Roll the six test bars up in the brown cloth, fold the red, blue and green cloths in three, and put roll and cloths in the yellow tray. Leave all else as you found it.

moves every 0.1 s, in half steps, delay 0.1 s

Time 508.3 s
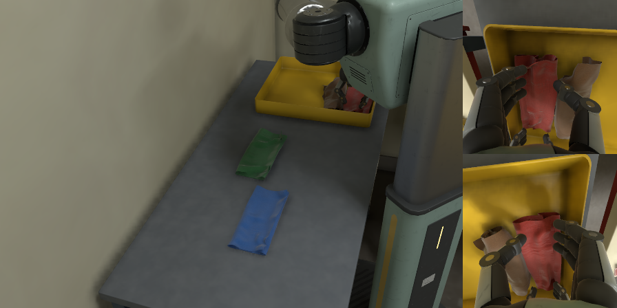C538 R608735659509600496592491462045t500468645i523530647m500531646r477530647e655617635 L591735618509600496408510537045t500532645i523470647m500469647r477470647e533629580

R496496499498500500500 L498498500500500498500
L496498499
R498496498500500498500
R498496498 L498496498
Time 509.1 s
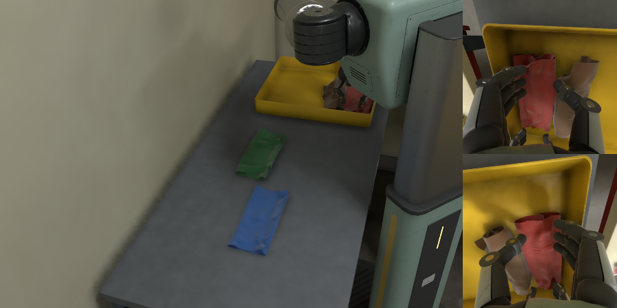C538 R608734660510599496592490462045t500468645i523531647m500531646r477530647e653617635 L591735619510599496408511537045t500532645i523470647m500469647r477470647e532628580

hold
R496486497 L496488497e502486502
R494474497500500502500 L494474497502500502500e501476504
R492462499501500504500 L492460499
R490452500503500505500 L488452500501500504500
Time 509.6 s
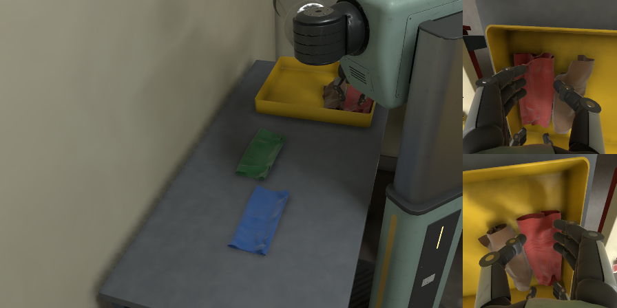C538 R606728660508600496592492462045t500468645i523531647m500531646r477530647e655614635 L589729619509600497408509537045t500532645i523470647m500469647r477470647e531624581

R484448499503500505500 L482450497501500504500
R480450501501500504500 L477452492501500504500
R476454500501500504500 L471454491501500504500
R474456498 L469458489501500504500
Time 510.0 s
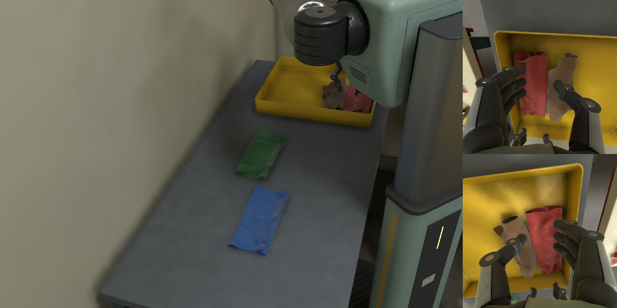C538 R603720661505600498592495462045t500468645i523531647m500531646r477530647e657609635 L585720619506600498407506537045t500532645i523470647m500469647r477470647e526617581

R478464496502500502500 L475466490
R484474497 L483476491502500502500
R492486499 L491486494
L496494497
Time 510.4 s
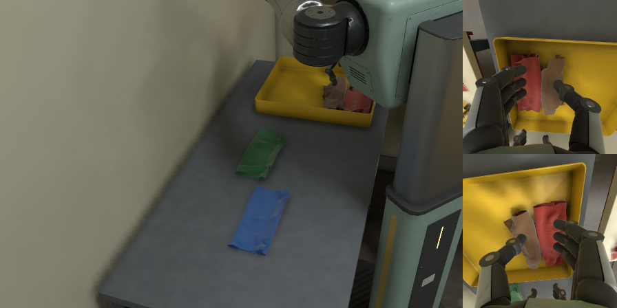C538 R599714661503600499592496462045t500468645i523531647m500531646r477530647e656606635 L581715617504600499407504537045t500532645i523470647m500469647r477470647e522613580

hold
hold
R489498480500504500500t500502500i500498500m500499500r500498500 L486498485500504500500t500498500i500502500m500502500r500502500
R476498461500508500500t500505500i500495500m500495500r500495500 L470498475500508500500t500495500i500505500m500505500r500505500
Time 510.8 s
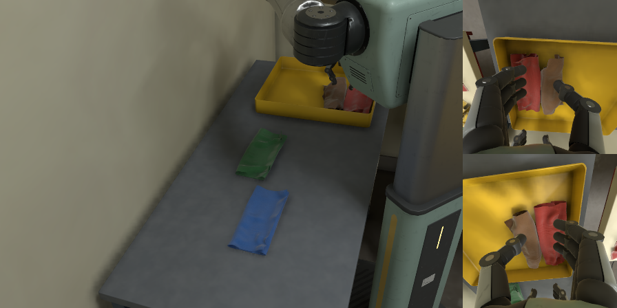C538 R598714659503600498592496460044t500468645i523530647m500530646r477530647e656606635 L579715616503600499408504539044t500532645i523470647m500470647r477470647e521613580

R461498443500512500500t500506500 L454498462500512500500
R453498431500516500500i500495500r500496500 L441498453500514500500t500495500i500504500m500505500r500504500
R450498425500516500500t500503499i500498500m500499500r500499500 L437498451500516500500t500496499m500502499
R450498423500516500500t500508498i500496499m500497499r500496499e463504504 L437500451500516500500t500499500m500501500e435484475
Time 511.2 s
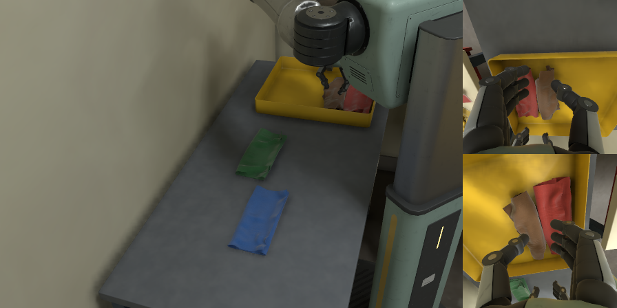C538 R589714646503600498587496451035t500473645i523525647m500526646r477526647e651608635 L569715608504600498412504548035t500527645i523475647m500475646r477475647e508612576

R450498423500518500500t500501500i500499500m500501500r500499500e457504503 L439500451500516500500t500497500i500502500m500501500r500502500
R450498423500518500500m500499500e455508503 L438498449500516500500t500493498i500504499m500504499r500504499
R450498423498518500500e453510502 L438498449500516500500t500500501i500501500m500501500r500501500
R450500423498518500500e447514499 L436500449500516500500t500501500i500499500r500499500
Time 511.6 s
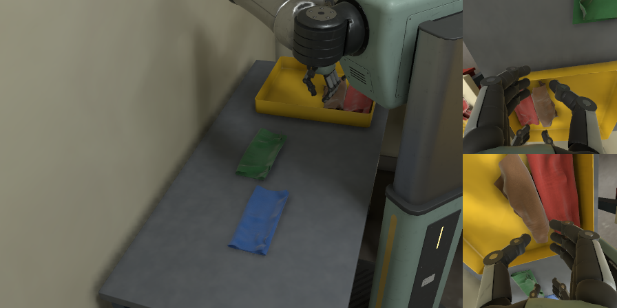C538 R577714629503600498579496439033t500475645i523524647m500525646r477524646e642609636 L554715597504600498419504559029t500524644i523477646m500477646r477477646e494608569

R453504421500518500500e447514499 L438502447498516500500t500503501m500498501
R459510416500518500500e448518497 L440504445498518502500
R463510417500520500500 L449508445500520502500
R470516416498520500500 L453516439500520500500
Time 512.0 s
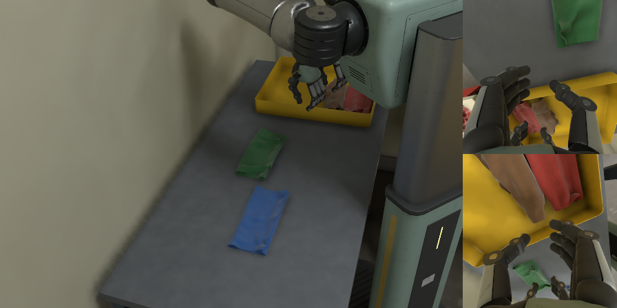C538 R569716613503600498571497430033t500474645i523524647m500525646r477525646e630613635 L543716587503600497427504568032t500526645i523476646m500476647r477476647e483607561

R470516416498520500500 L456518438500520500500
R469516418500520500500 L454518437500522500500
R469516418500520500500 L454518437500522500500
R472518416500520500500 L456518438500522500500
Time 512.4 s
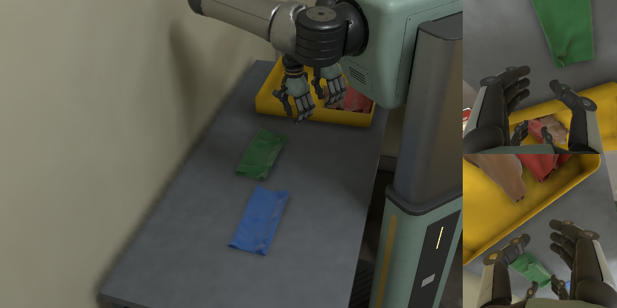C538 R562720596502600497560496420033t500474645i523524647m500525646r477525646e618619632 L532720574503600497439504579032t500526645i523476646m500476647r477475647e473609551

R470516416500520502500e431510474 L456518438500522502500e465504456
R471516418500518502500e426494469 L457518440500520502500
R478512435500516500500 L465512454500516500500e468516452
R485510455500512500500 L475508465500512500500e469528454
